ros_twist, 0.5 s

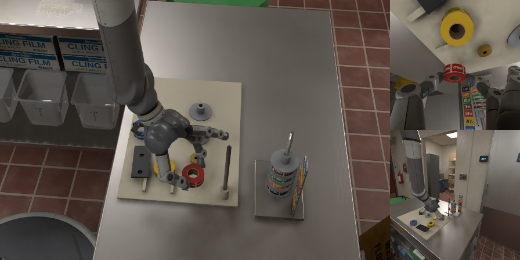R 527 -228 79, 34 -43 -84, 83 56 5, 47, tips 0 -37 176, 30 118 162, 0 33 178, -30 117 163. Base. Camera 233 -884 1137, 26 57 -78, 91 -41 1

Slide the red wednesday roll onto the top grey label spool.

twist: {linear: {x: -0.001, y: 0.000, z: 0.033}, angular: {x: 0.00, y: 0.00, z: 0.00}}
gripper: {position: 0.032}
thumb: {thumb_x: 0.000, thumb_y: 0.004, thumb_z: -0.001}
index: {index_x: 0.000, index_y: -0.021, index_z: 0.013}
middle: {middle_x: 0.000, middle_y: 0.000, middle_z: 0.000}
ring: {ring_x: 0.000, ring_y: -0.024, ring_z: 0.017}
cmd_vel: {linear: {x: 0.000, y: 0.000}, angular: {z: 0.000}}
